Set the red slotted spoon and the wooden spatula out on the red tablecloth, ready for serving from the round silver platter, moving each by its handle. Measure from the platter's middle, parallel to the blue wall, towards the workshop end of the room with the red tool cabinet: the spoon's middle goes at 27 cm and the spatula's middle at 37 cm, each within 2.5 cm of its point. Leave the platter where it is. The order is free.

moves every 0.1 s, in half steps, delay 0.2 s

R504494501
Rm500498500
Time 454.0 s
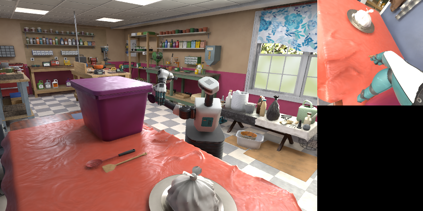C516 R506590601500600500489500401096t515488623i521606624m504606625r487607622l472604602e489599678

Ri498500500m500481499r500489501l500498501
Ri496500500m500456485r500458494l502476507
Ri495500500m502444462r502436467l506446496
Ri496500500m502457456r503447447l507438468
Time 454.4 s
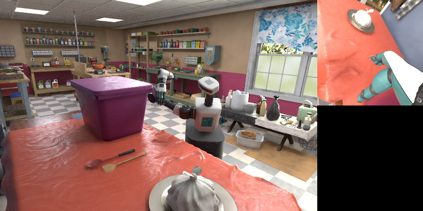C516 R506590601500600500489500401093t515488623i519606624m504586623r487592623l472599605e489598678

Rm502480467r502475452l504460454
Rl502486464
Rm500498493r500500493
Rt500501501i500498501m500500495r500500497l501501493
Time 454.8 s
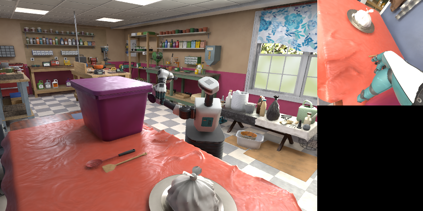C516 R506590601500600500489500401072t515488623i515605624m506544579r490540569l478538566e489598678

R499482496492502503500t500512502i500484500
R491464486481506506500t500511501
R485448480472508510500t500514501
R482440479468508513500i500489486
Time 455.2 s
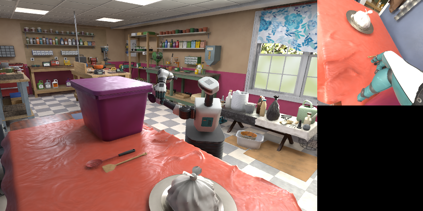C516 R505587600498600495488495401058t515495624i515591625m506544574r490540566l479539560e491597680

R481438481469508515500i501488483
R480436486471508514500t500501497i501490485
R481436487472506516500t500504494i501491494
R482436491472506516500t500510486i500497499
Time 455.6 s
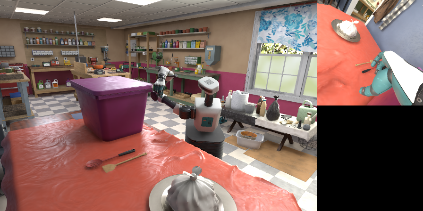C516 R500576595489596475484473405041t515504625i516577609m506544574r490540566l479539559e496593685

R488452496479504513500t500511483i500495500
R496474499t500510487
Rt501509493
Rt500501500i501496499
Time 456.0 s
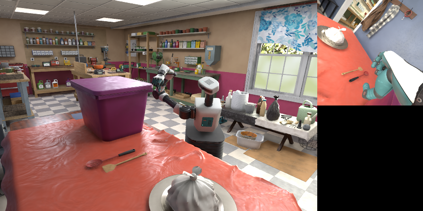C516 R497567593480590462484459410028t516515610i517572608m506544574r490540566l479539559e499592687

Rt501508498i502489496m500500498r500500498l500500498
Rt501503500i500500501m501500500r500500501l500499500
Rt501504498i500498500r501500500
R505494502t501500500i499506502m500500501r500500501
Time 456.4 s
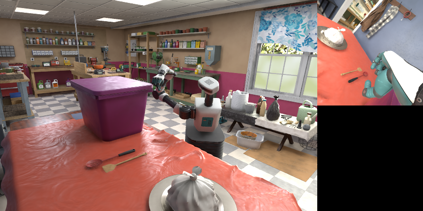C516 R497567592480590462484459410016t516523606i518564606m506543573r490540565l478539558e499592687

R507492502t500499500
hold
R505494502l500501500
hold
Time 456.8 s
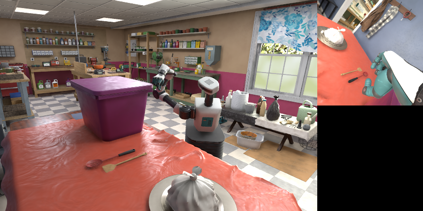C516 R497566593480590462484459410018t517523606i517570608m506543574r490540566l478538559e501591688

hold
R503494503
R504488505e490500497
R504480507498500501500e486494496
R504470507e480484496
R504462505e473474494
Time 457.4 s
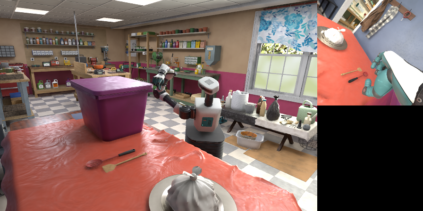C516 R497565593480590462484459410019t517523606i517570608m506543574r490540566l478539559e501590688

R504452505e468462494
R504446505498500501500e471456495
R505440502e489442506
R504442501e491442505
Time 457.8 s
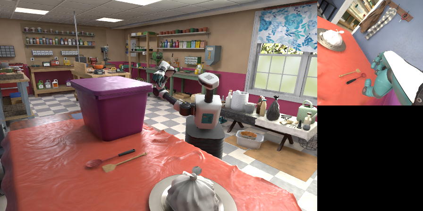C516 R497557594480590461484458411019t517523606i517570608m506543574r490540566l478539559e498582689

R504446501e483450499
R504452501e470462491
R503452501e471462491
R503450501e475458494
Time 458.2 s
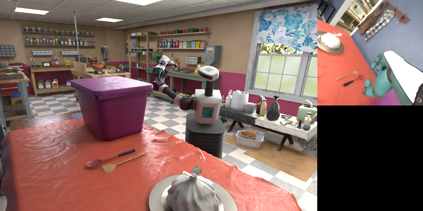C516 R497547594480590461484457411019t517523606i517570608m506543574r490540566l478539559e496570691

R504452501e473460490
R506452498e476460491
R504454499e475462489
R504454499e478464491
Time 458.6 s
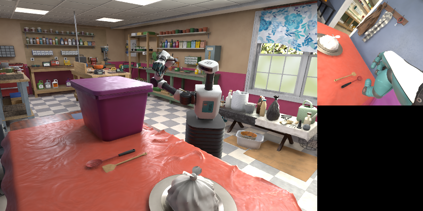C516 R497538595480590460484457411019t517523606i517570608m506543574r490540566l478539559e493560691

R504452499e484458495
R504452499e485456494
R504454499e483460493
R504454499e482462491
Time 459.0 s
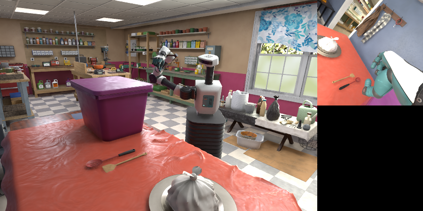C516 R497530594480590460484457411019t517523606i517570608m506543574r490540566l478539559e492553691

R503456497e482464491
R503456497e485462493
R505458496e485462493
R506454498e491456499
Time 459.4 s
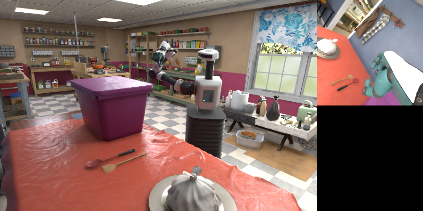C516 R497521594480590460484457411019t517523606i517570608m506543574r490540566l478539559e490542691

R506454498e487460494
R503454497e487462492
R502456495502500499500e487462492
R502454495e489458493
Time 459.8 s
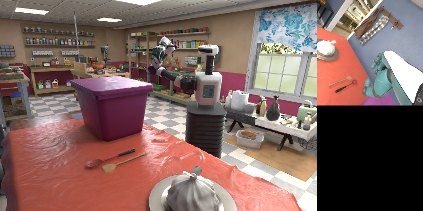C516 R497514594480590461484457411019t517523606i517570608m506543574r490540566l478539559e490535692

R505452496e490456495
R505450496e493454498
R504452494e492458496
R502454495e487464492
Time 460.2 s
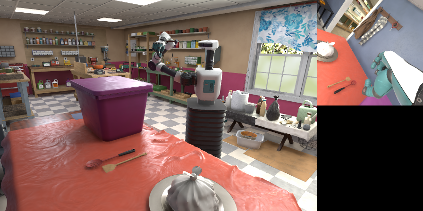C516 R497505594480590461484458411019t517523606i517570608m506543574r490540566l478539559e489522693

R504462494e476478479
R502470495e466494467
R502480495e473500471
R504488492e486502484
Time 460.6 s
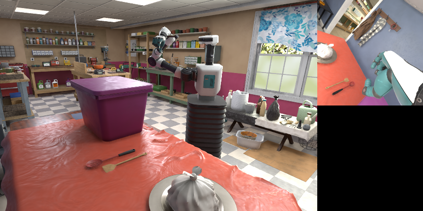C516 R497497594480590461484458411019t517523606i517570608m506543574r490540566l478539559e486515691

R504494494e496500495
Re499502496
hold
hold
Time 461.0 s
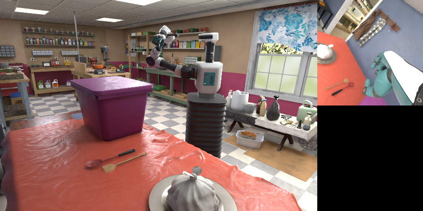C516 R497496593480590461484458411019t517523606i517570608m506543574r490540566l478539559e485515690

hold
hold
R503492497
R501490497497502499500
R497486497496502495500
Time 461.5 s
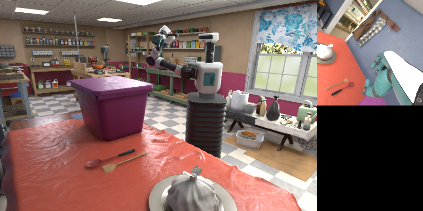C516 R497495593480590461484458411019t517523606i517570608m506543574r490540566l478539559e486515690

R492482496492504490500
R488476496490504489500
R484472495489506485500
R481470494488506483500
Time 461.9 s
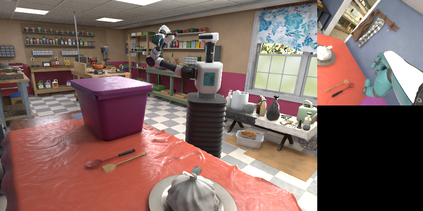C516 R496493593484589458480456413019t517523606i517570608m506543574r490540566l478539559e483518687

R479470494485506480500e469542445
R478468493484506478500e464550432
R473468490483506474500e470544430
R471466489484508472500e477536432
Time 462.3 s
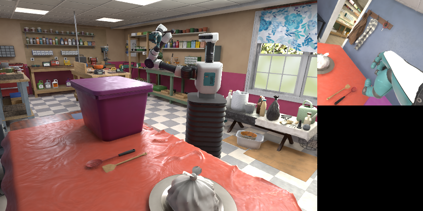C516 R492488592493586450471450418019t517523606i517570608m506543574r490540566l478539559e479524679

R472468486483508468500e479536425
R473466482484506465500e483532419
R473468477485506461500e487530413
R475470475486504460500e492524410
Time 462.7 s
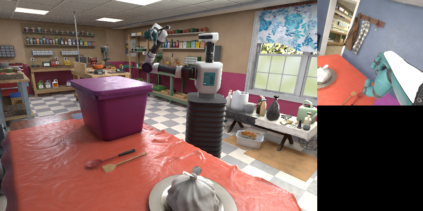C516 R486483590508580440457449426019t517523606i517570608m506543574r490540566l478539559e475531665

R477472470488504460500e499518405
R481472462490504459500e504512401
R482472453492504463500e513506401
R481476443492504471500e518502403
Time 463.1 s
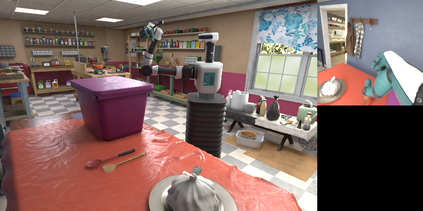C516 R481477585528569433441457432019t517523606i517570608m506543574r490540566l478539559e475535645

R477482434492506484500e525502405
R476488424494508494500e531502405
R478494417496512501500e537502405
R483500413499514504500
